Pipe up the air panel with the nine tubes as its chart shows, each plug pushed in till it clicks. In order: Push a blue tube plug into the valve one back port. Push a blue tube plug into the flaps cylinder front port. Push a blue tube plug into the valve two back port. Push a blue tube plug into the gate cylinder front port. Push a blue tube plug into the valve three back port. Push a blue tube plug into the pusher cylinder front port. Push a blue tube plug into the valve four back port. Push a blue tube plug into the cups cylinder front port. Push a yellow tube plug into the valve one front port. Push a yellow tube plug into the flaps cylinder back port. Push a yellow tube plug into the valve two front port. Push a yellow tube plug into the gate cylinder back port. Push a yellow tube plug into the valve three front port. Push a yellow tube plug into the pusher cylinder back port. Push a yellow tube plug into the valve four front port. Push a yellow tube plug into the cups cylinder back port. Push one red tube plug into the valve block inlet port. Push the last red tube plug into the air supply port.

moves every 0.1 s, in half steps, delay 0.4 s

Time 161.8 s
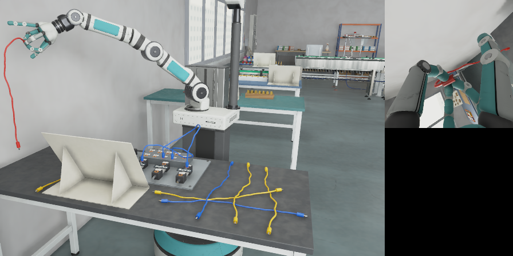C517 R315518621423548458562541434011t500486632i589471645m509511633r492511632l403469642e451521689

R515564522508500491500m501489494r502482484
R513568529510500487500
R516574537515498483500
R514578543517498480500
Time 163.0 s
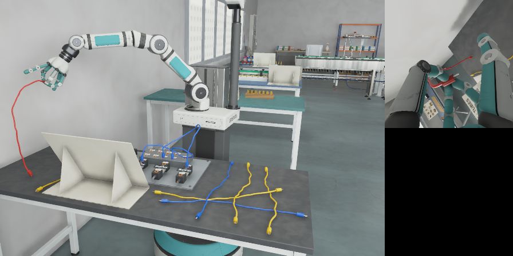C517 R323565640444578473576536446011t500486632i589471645m508511633r492511632l403469642e453517695

R519584562514496480500
R521586563511496481500
R522586566509496480500
R522586566509494480500
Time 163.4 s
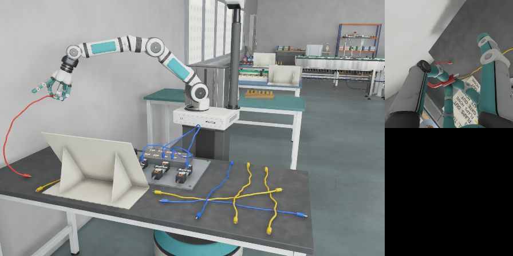C517 R327586654461591483585527454011t500486632i589471645m508511633r492511632l403469642e447521697

R522584566510494483500
R522586566510496483500
R522584566508496482500
R522584566508496482500
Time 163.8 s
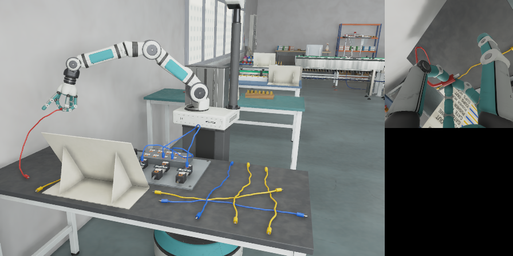C517 R331606668476597489590518459011t500486632i589471645m508511633r492511632l403469642e442525700

R523582564506496485500
R524580562507496488500
R522572561505498491500
R520568558503500495500
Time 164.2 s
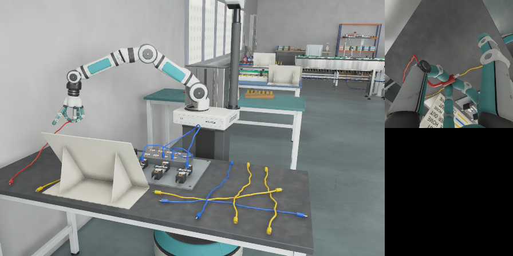C517 R336626683490599495593507463011t500486632i589471645m508511633r492511632l403469642e437532704

R521564556502500497500
R520560553
R518558552
R519556551
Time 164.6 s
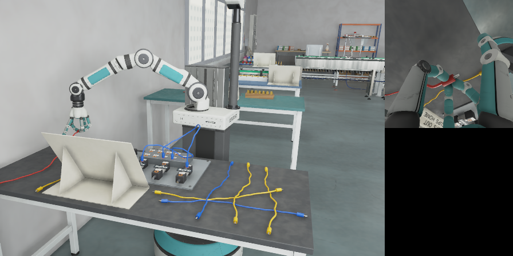C517 R341644697499600499594501465011t500486632i589471645m508511633r492511632l403469642e432537708

R517552542
R511546532
R508538518
R506528510
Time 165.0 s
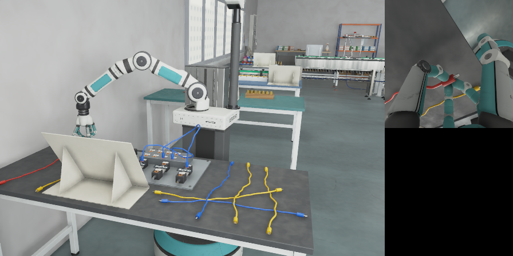C517 R344656707500600500594500465011t500486632i589471645m508511633r492511632l403469642e431540712

R504514505
hold
hold
hold
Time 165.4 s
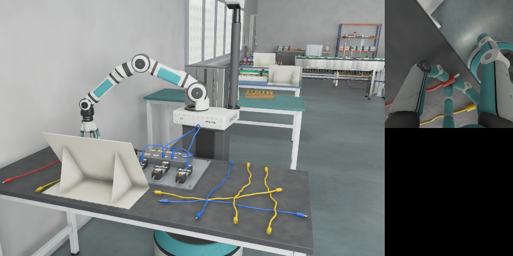C517 R346667714500600500594500465011t500486632i589471645m509511633r491510632l403469642e429544715

Rt500511492m500491495r505488489l502500501
Rt500504498m500497499r501495497l501500500
Rt500499500m500501500r499500500l500499500
Rr499500500l500500501
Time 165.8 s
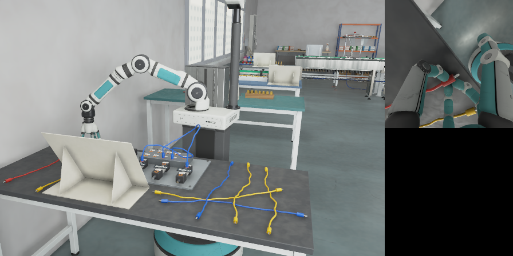C517 R347669715499600499594500466011t500486632i589471645m509511633r491510632l401468641e428544716

Rt500500499m501501500r499501500l501500501
Rt500500499l501500501
Rt500497499m503502499r498502499l499500500
R503500499t500493499i508498496m505505499r495506500l497498497
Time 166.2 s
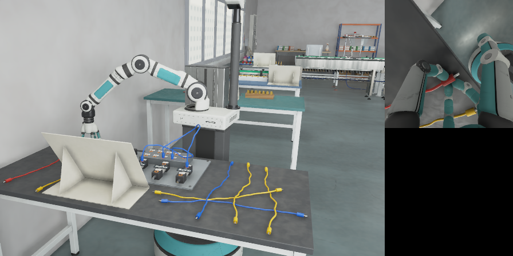C517 R347669715499600499594500466014t500484633i589471645m508513633r491511632l399468640e428544716

Rt500493499i515495492r495507500l492497493
Rt500496500i515495491m502503500r497504501l491496493
Rt500500501i512496492l490496492
Rl485494485
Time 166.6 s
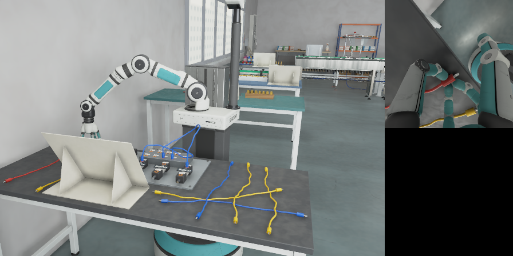C517 R347669715499600499594500465018t500482632i589471645m510514633r490513632l399468640e428544716

Ri506498495r501500500l495498495
Ri504499497l497499497
Ri504499497
Ri504499496
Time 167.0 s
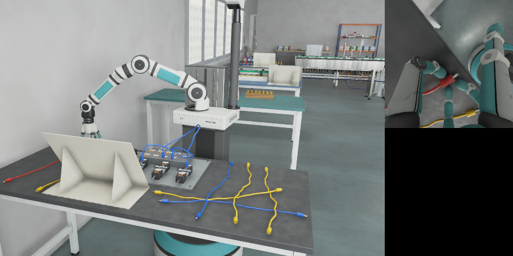C517 R347669715500600500594500465029t500478633i604466637m513517632r486518632l391464633e428545715

Ri504499496
hold
R500498500
hold
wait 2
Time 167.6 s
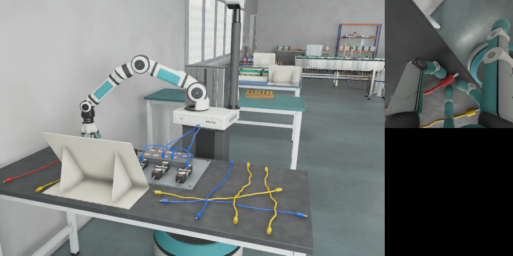C517 R347669715500600500594500465028t500478633i608465633m513518632r487518632l389463630e428545715

R503476499
R503454499
R506442497
R513440494
R518428485
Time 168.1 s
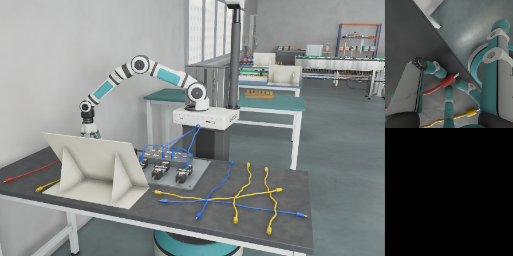C517 R347669715500600500594500465028t500478633i608465633m513518632r487518632l389463630e428544715

R521414480
R525404477
R526404478
R523418481
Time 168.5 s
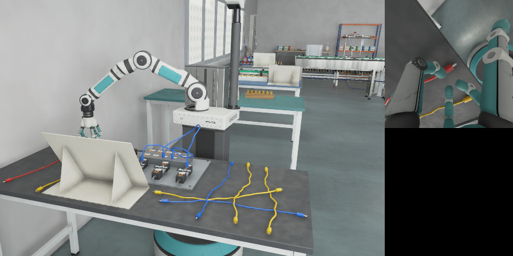C517 R348656713500600500594500465028t500478633i608465633m513518632r487518632l389463630e434535714

R518438485
R511466493
hold
hold
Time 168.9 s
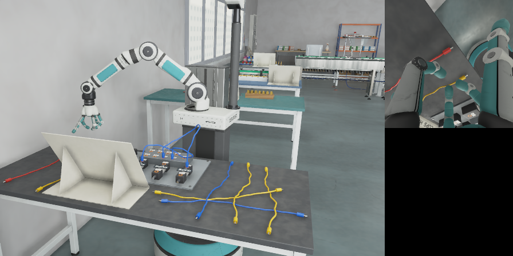C517 R353636708499600500594501465028t500478633i608465633m513518632r487518632l389463630e443523713

hold
Rt500499500i502499498
Rt500492506i499500501m505507507r495506507l502501502
Rt500475514i491503506m517524516r483523516l510504508
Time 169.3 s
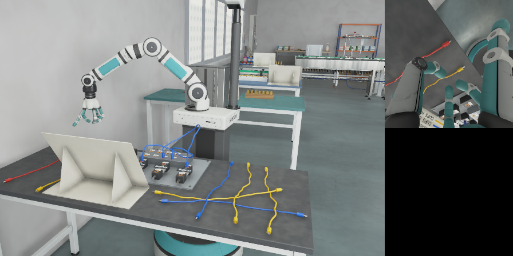C517 R354630707500600500594500465028t500478633i608465633m513518632r487518632l388463630e445521712

Rt500452516i483506511m530542516r470541516l520507514
Rt500444508i480506511m531543508r469543508l521507513
Rt500461500i486505507m524534498r475534498l515505507
Rt500478496m513518496r486519496l505501501
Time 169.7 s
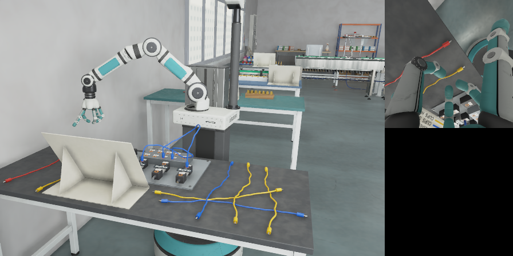C517 R354630707500600500594500465036t500474637i607465634m516521637r485521636l390464632e445521712

Ri497501501l501500499
hold
hold
R510480483500510500500t500504500i498501500m499499500r501498500l502501500
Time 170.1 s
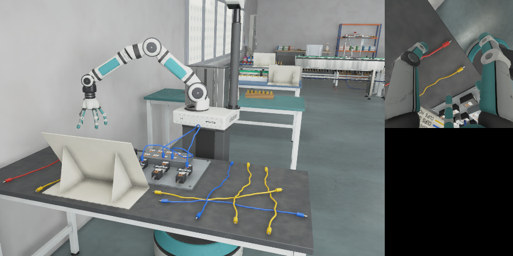C517 R354630707500600500594500465151t500416648i587472646m549568648r451567648l415472648e445521712

R518458462500522500500t500508500i495502500m497496500r503495500l505502500
R526440443500534500500t500511500i492503500m495493500r505493500l508503500
R533428431500544500500t500510500i491503500m494492500r506492500l509503500
R535422423500548500500t500508500i490503500m494492500r506492500l510503500
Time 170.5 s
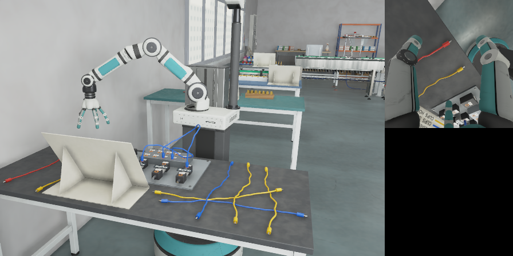C517 R355630707500600500593500464158t500410647i586472646m552572647r447573647l414472647e446520712

R534420422500548500500t500505500i490503500m494492500r506492500l510503500
R534420422498550499500t500504500i490503500m494492500r506492500l509503500
R534418422498550499500t500505500i489503500m494492500r507491500l509503500
R534420425500548500500t500506500i489503500m494492500r507491500l509503500
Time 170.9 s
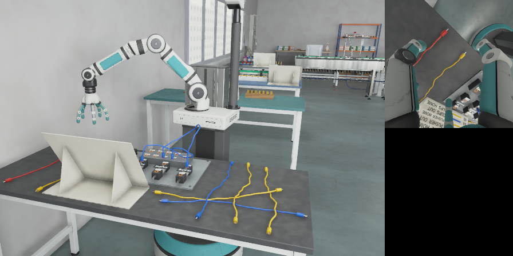C517 R360616693500600500580500440141t500423647i576476647m546564647r453564647l424476647e455513707

R533428431500544500500t500507500i489504500m494491500r507491500l509503500
R525442445498534499500t500507500i489504500m494491500r506491500l510503500
R518458462498524499500t500508500i489504500m494491500r506491500l510503500
R511478481499514497500t500508500i489503500m494491500r507491500l510503500
